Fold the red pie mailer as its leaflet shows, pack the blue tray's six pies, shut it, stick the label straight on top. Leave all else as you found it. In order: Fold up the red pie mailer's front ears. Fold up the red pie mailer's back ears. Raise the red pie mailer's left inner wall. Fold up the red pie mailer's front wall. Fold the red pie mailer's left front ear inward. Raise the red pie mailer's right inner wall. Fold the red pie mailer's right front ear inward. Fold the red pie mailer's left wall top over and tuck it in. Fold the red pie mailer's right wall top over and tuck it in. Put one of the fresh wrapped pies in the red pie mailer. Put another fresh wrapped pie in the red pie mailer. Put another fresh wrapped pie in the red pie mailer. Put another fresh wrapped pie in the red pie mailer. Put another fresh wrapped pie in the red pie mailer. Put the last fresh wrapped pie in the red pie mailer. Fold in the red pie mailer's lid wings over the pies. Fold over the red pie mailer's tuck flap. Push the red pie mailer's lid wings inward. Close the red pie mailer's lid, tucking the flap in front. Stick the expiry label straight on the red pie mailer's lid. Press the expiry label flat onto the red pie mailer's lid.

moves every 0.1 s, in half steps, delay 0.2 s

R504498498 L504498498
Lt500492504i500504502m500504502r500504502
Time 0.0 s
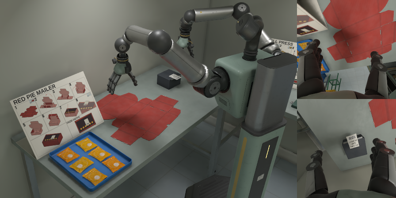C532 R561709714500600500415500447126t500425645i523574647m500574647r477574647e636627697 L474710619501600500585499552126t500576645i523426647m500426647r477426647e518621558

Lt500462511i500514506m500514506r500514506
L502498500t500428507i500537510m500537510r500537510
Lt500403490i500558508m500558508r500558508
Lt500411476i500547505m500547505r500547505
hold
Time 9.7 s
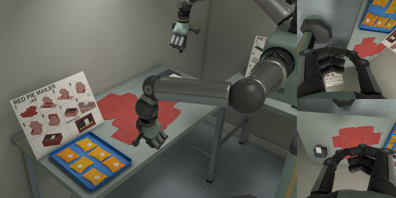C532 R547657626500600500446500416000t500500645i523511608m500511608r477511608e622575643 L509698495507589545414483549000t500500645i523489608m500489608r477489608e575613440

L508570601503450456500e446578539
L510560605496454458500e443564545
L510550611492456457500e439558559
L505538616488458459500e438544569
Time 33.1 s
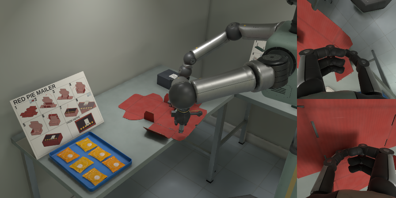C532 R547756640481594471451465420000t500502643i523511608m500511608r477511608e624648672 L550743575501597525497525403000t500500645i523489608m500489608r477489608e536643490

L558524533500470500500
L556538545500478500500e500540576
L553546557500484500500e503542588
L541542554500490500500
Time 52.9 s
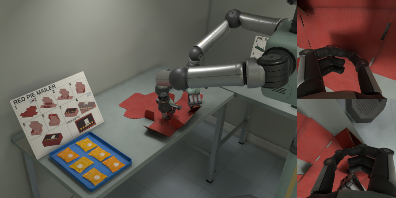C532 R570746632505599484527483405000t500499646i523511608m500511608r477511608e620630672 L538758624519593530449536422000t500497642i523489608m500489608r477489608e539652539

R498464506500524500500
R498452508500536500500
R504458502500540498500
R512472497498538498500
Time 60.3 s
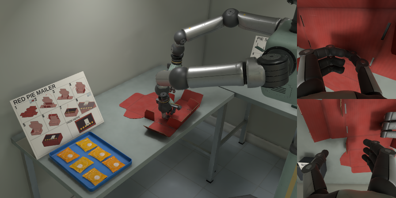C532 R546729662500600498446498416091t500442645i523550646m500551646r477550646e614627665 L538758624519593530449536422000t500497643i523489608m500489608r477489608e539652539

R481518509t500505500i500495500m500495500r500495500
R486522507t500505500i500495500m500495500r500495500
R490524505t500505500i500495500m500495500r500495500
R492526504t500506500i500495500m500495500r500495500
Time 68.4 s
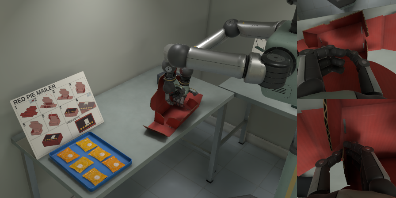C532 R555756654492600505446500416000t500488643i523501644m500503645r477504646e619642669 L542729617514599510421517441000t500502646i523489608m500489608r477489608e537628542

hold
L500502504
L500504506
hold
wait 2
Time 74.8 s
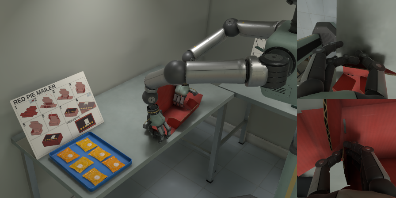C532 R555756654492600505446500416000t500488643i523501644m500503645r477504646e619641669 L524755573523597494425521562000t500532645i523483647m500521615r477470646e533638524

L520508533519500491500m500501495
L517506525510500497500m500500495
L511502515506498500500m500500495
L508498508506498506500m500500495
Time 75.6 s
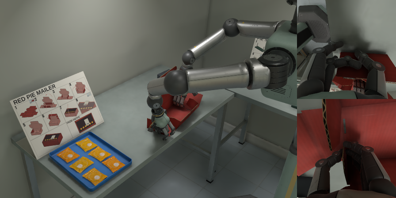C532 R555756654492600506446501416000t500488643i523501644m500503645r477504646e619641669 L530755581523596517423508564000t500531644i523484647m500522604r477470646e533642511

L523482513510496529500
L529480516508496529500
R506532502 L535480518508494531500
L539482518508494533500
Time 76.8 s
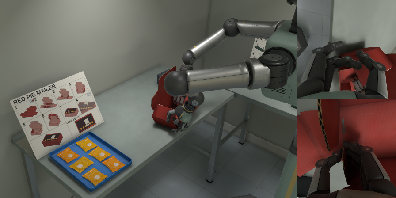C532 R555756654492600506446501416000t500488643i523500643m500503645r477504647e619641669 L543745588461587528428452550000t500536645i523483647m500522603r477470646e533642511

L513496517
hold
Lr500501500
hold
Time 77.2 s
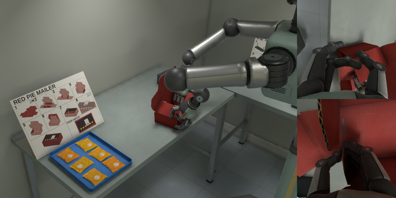C532 R555756654492600506446501416000t500488643i523500643m500503645r477504647e619641669 L547743593458586528429450550000t500535645i523483647m500522603r477469647e534644521

L498502508500498500500
L495502516500496500500
L489502521498494500500
L478502527t500499500
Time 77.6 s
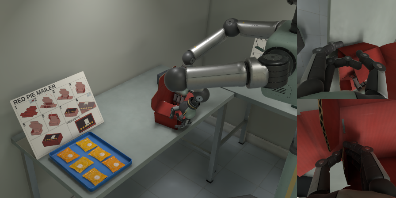C532 R555756654492600506446501416000t500488643i523500643m500503645r477504647e619641669 L547743593458586527429449549000t500534645i523483647m500522603r477469647e534644521

L477502525498502500500
L485500519494512504500t500501501
L495496516492516506500
L499494516490518505500
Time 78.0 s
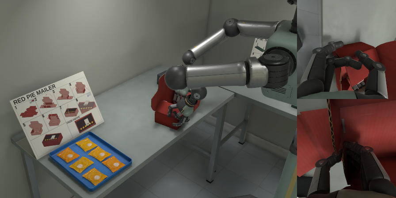C532 R555756654492600506446501416000t500488643i523500643m500503645r477504647e619641669 L544742597457586526429450550000t500533645i523483647m500522603r477469647e534644524

L503492518490520505500
L507494522490520505500
L509496525490522505500
L512498529490524505500
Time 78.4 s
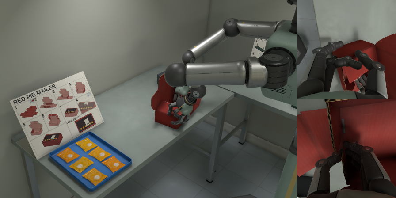C532 R555756654492600506446501416000t500488643i523500643m500503645r477504646e619641669 L543741598456586525439451562000t500532645i523483647m500522603r477468647e534642527

L514502533490522501500
L505508524488516493500
L501510516489508485500e501490510
L495510510487502481500i500501499
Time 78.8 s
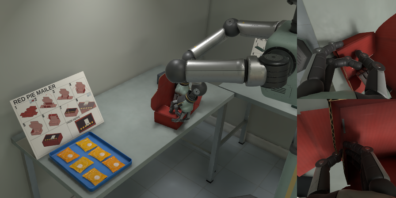C532 R555756655492600506446500416000t500488643i523500643m500503645r477504647e619641669 L545741603458587525449455573000t500533645i523483647m500522603r477468647e535641533

L496510508487500481500
L496508508489500481500t500499500
L494510506487500479500
L492510506485502477500
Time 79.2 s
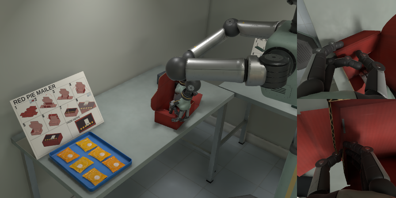C532 R555756654492600506446501416000t500488643i523500643m500503645r477504647e619641669 L545743605469593519446467578000t500533645i523484646m500522603r477468647e535639535

L494510504485502475500
L492508504485502475500
L492510502487498477500
L492512498489490481500
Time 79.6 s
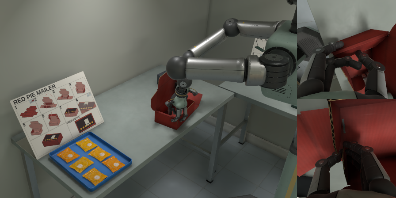C532 R555756654492600506446501416000t500488643i523500643m500503645r477504647e619641669 L544745605487599508443486581000t500533645i523484646m500522603r477468647e536639536

L491512487491486485500
L485508479i500500501
L483506477
hold
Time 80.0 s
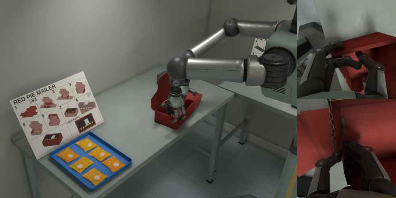C532 R555756654492600506446500416000t500488643i523500643m500503645r477504647e619641669 L543746604500600501438499578000t500533646i523484646m500522603r477468647e537640539

L493502490
L492502492m500498504r500501500
Lm500497505
L490504491502502500500
L484504491506510496500
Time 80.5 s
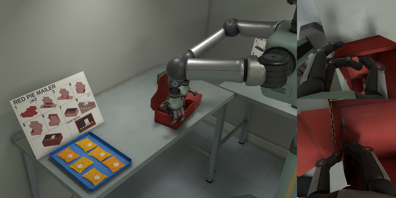C532 R555756654492600505446500416000t500488643i523500643m500503645r477504647e619641669 L542747603500600501438500579000t500534646i523484647m500522601r477468647e536641537

L482510491506514496500m500499501
L484516491500508502500m500499502
L488522491494498506500m500499503
L490528493490492505500m500498506
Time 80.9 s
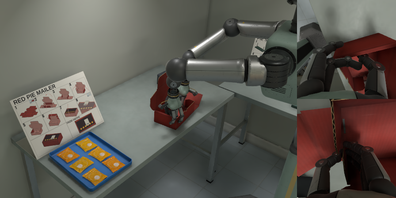C532 R555756654492600505446500416000t500488643i523501644m500503645r477504646e619641669 L541747603503600504444498583000t500534646i523484647m500522601r477468647e536640534

L492532494490490503500
L490534491490490503500m500496509
L491534489490490505500
L491536487490494505500
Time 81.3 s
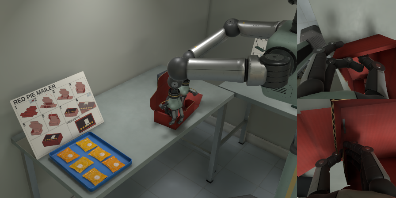C532 R555756654492600505446500416000t500488643i523501644m500503645r477504646e618642668 L541748603499600500442499582000t500533645i523484647m500524597r477468647e537641538

L491536487490496501500
hold
L489534485496498500500m500496509
Lm500494510
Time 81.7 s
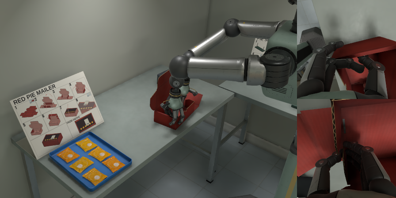C532 R555756654491599505446500416000t500489643i523501644m500503645r477504647e618642668 L541749603495600494439502579000t500533645i523484647m500524596r477467647e539642544

Lm500494510
hold
L489522481498500502500
L489514481496498504500m500494510
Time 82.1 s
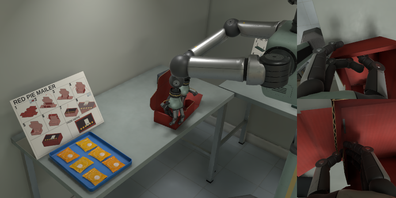C532 R555756654491600505446500416000t500489643i523501644m500503645r477504647e618642668 L542749604495600493439503579000t500533645i523484647m500523597r477466647e539642545

L489506481496498502500
L489500481
L489498481m500498507
Lm500497508
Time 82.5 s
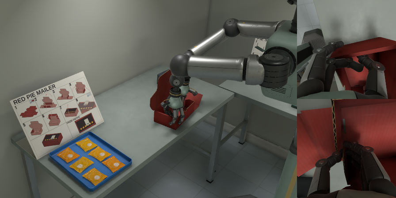C532 R555756654492600505446500416000t500489643i523501644m500503645r477504647e619642669 L541749604494599490439504579000t500532645i523484647m500523598r477466647e540642547

L491510483m500496509
L491520485t500498500m500495510r500502500
L489526485498498502500m500494510
L489532483496498502500t500499500
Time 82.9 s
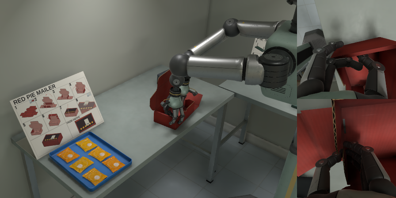C532 R555756654492600505446500416000t500489643i523501644m500503645r477504647e619641669 L541748603494599490439504579000t500533646i523484647m500523601r477467647e540641546

L489536481
L487536481
L485534477500500502500m500498501
Lm500498499
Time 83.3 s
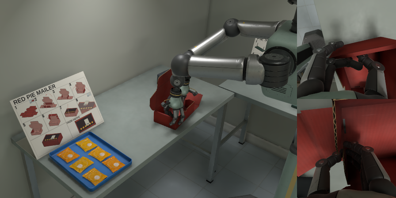C532 R555756654491600505446499416000t500489643i523501644m500503645r477504647e618642668 L542750604493599489439505579000t500532646i523484647m500523602r477467647e541643549

Lm500497498
L485528477
Lm500496503
Lm500495507
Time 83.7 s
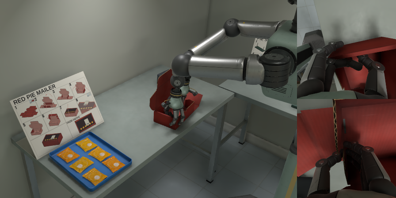C532 R555756654491600505446499416000t500489643i523501644m500504645r477504647e618642668 L542751604492599487438505578000t500533646i523484647m500522601r477467647e542643550

L491514481508502496500
L499496484523502489500
L503482486525500487500m500499504e467482418
L503474490516500493500m500500505
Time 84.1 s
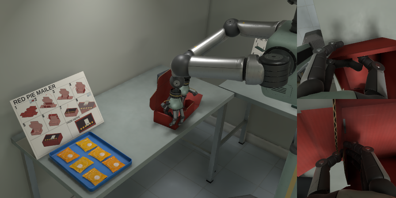C532 R555756654492600505446499416000t500489643i523501644m500504645r477504647e618642668 L542751604494599489438505578000t500532646i523484647m500522600r477466647e541643548

L502480498
Lm500501503
Lm500501499
L498500500m500500498
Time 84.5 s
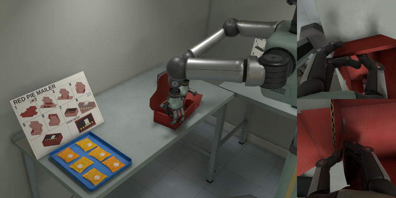C532 R555756654492600505446500416000t500489643i523501644m500503645r477504647e619641669 L542747603500600500439500579000t500533646i523484647m500521605r477468647e537640538

Lm500500497
hold
Li500492500
hold
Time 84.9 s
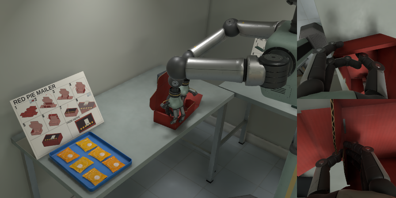C532 R555756654492600505446500416000t500489643i523501644m500503645r477504647e619641669 L542746603500600500439500579000t500533646i523484647m500522603r477468647e537640538

Li500491500
Li500491500
Li500490500
Li500490500
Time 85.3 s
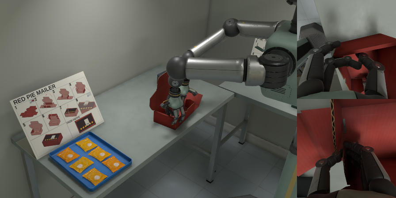C532 R555756654492600505446500416000t500489643i523501644m500503645r477504647e619641669 L542746603500600500439500579000t500533646i523476647m500522603r477468647e537640538

Li500491500
hold
hold
hold
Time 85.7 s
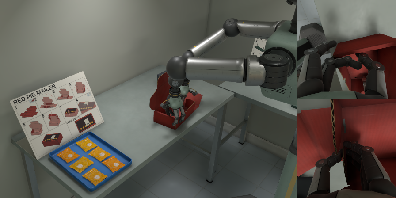C532 R555756654492600505446500416000t500489643i523501644m500503645r477504647e619641669 L542746603500600500439500579000t500533646i523465647m500522603r477468647e537640538

L500500504496492500500
L502500508492482500500
L501500510490480499500
L503500512490480497500
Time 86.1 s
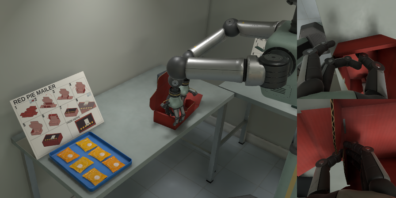C532 R555756654492600505446500416000t500489643i523501644m500503645r477504647e619641669 L543746604500600499436501576000t500533646i523463647m500522603r477467647e537640539

L505500512488480497500e517498545
L507502510486480497500e521488555
L507504510484480499500e525488554
L505506510484480499500i500499499e527496552
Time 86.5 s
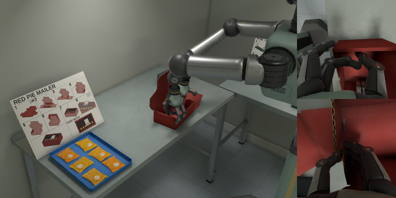C532 R555756654492600505446500416000t500489643i523501644m500503645r477504647e619641669 L543746605502600492426507567000t500532646i523463647m500522603r477467647e540640546

L503510510482488495500e535506558
L501516510482494491500e541518558
L502518508488498493500e534518542
L502518504
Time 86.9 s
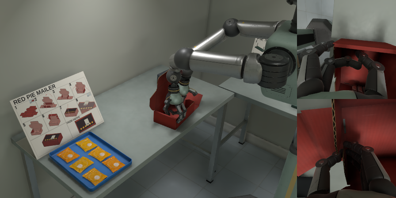C532 R555756654492600505446500416000t500489643i523501644m500503645r477504647e619641669 L545747607506598480419516556000t500532646i523463646m500522603r477467647e545639558

L496512494498500498500
L491506487
L489502485
L491500485
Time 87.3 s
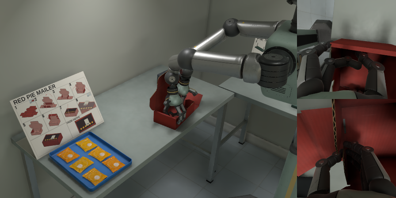C532 R555756654492600505446500416000t500489643i523501644m500503645r477504647e619641669 L545751607510596475419522554000t500532646i523462646m500522603r477467647e550642564

L491500487
L491500489
L492500492
L493500490
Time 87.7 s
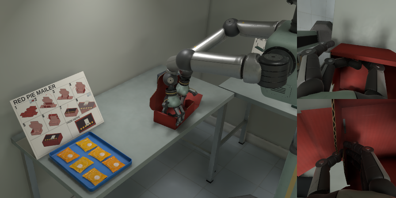C532 R555756654492600505446500416000t500489643i523501644m500503645r477504647e619641669 L543751604510596475419523554000t500533646i523462646m500522603r477467647e548642561

L492506492
L492510492
L492510492
hold
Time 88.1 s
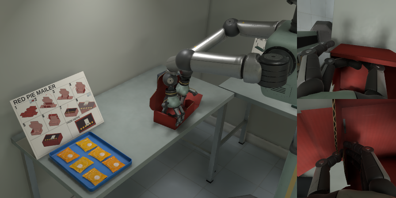C532 R555756654492600505446500416000t500489643i523501644m500504645r477504647e619641669 L543751604510596475420522555000t500532645i523462646m500522603r477467647e547642560

hold
L498502496
L502498502
L504496506
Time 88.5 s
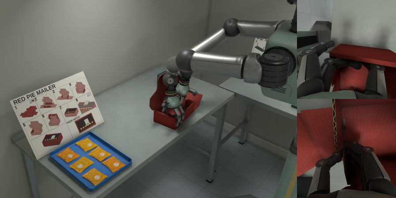C532 R555756654492600505446500416000t500489643i523501644m500503645r477504647e619641669 L543751604510596476420522555000t500531645i523462646m500522603r477467647e547642560

L504492508500498500500
L502488504510504503500
L498484498518512503500
L494484496520516503500
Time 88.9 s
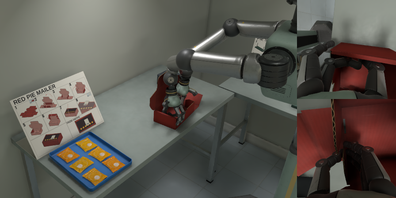C532 R555756654492600505446500416000t500489643i523501644m500503645r477504647e619641669 L543750605510596475419522554000t500532646i523462646m500522603r477467647e548642561

L494488496516516503500
L494490498516516501500
L494492498514516501500
L492496496512518503500
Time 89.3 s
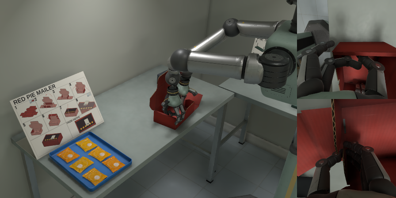C532 R555756654492600505446500416000t500489643i523501644m500503645r477504647e619641669 L543747604505599487425512565000t500532646i523462646m500522603r477467647e541637551

L492498496510518505500
L492500496510518505500
L492502496510516505500
L494502498506510502500
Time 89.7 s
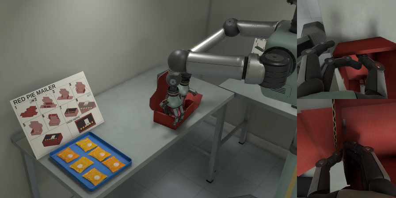C532 R555756654492600505446500416000t500489643i523501644m500503645r477504647e619641669 L541746603502600496434504575000t500532646i523462646m500522603r477467647e538635543

L496502498
hold
hold
L488506495504508498500
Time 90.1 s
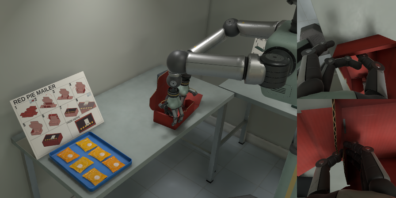C532 R555756654492600505446500416000t500489643i523501644m500503645r477504647e619641669 L541746603500600501441500581000t500532646i523462646m500522603r477467647e537634540

L482510491508514496500
L484514491502510498500
L490520495494502502500
L496524500492496506500m500499502
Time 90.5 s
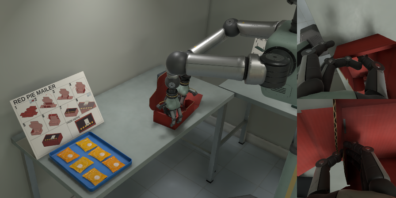C532 R555756654492600505446500416000t500489643i523501644m500503645r477504647e619641669 L539747602502600504446497584000t500532646i523462646m500522602r477466647e536634537

L496528500492492506500m500499504
L496530500490488505500m500498506
L494534498488488505500
L494536496488492505500m500496509
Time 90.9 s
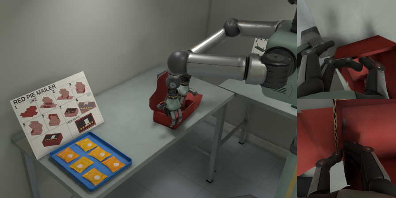C532 R555756654492600505446500416000t500489643i523501644m500503645r477504647e618642668 L539748602498600501445499583000t500533645i523462646m500522599r477466647e537635539

L494536496490496503500
L492536494490496501500m500496509
Lm500494510
L492534494
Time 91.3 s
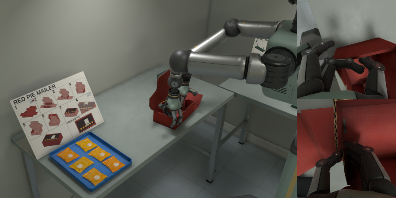C532 R555756654491599505445500416000t500489643i523501644m500503645r477504647e618642668 L539749602494600496442500581000t500533645i523462646m500523594r477465647e538636544

Lm500495511
R496504502500500500500 Lm500495510
hold
hold
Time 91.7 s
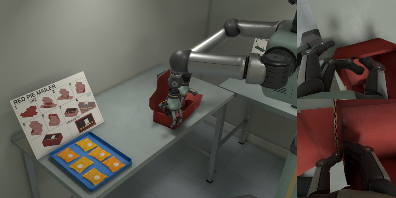C532 R555755654492600505445500416000t500489643i523501644m500504645r477504647e618642668 L539749603494600495442501581000t500533645i523462646m500522592r477465647e539636545

Lm500499506
Ri500493497r500490495 Lm500498507
R498500500500500500500 Lm500497508
Lm500496510
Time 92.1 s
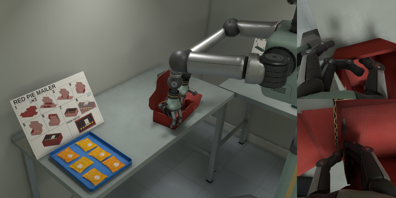C532 R554755654492600505445499416000t500489644i523501645m500504646r477504647e619642668 L539750603494600494441502581000t500533646i523462646m500521589r477465647e539636546

hold
R500502498
hold
Rt500509496i500496498m500496498r500494497 L499518488502502498500
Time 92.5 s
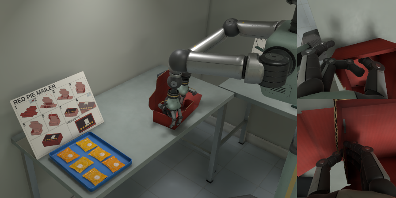C532 R554755654492600504445499416000t500489644i523501645m500504646r477505647e619641669 L539750603495600493441502581000t500533646i523462646m500521589r477464647e539637546

Rt500501500i500499500m500499500r500499500 L503508488508512498500
Rt500499500i500501500m500501500r500501500 L505498488512518499500
L507496490512518499500m500498508
Rt500499500i500501500m500501500r500501500 L506500494510514499500m500497508
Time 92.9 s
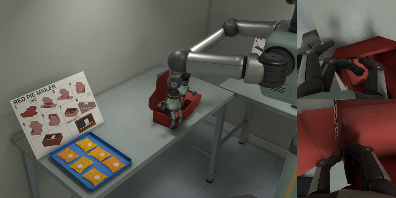C532 R554755654492600504445499416000t500488644i523502645m500504646r477505647e619641669 L539750603495600496444501583000t500533646i523462646m500521590r477464648e538636544

Ri500502500m500501500 L506510496m500498508
R506500500t500496499i500506500m500505499r500504499 L506518496
R508498500502500500500t500490500i500516501m500511500r500511499 L504522496m500497508
R508476500500500498500t500487501i500518502m500515501r500516499 L504524494
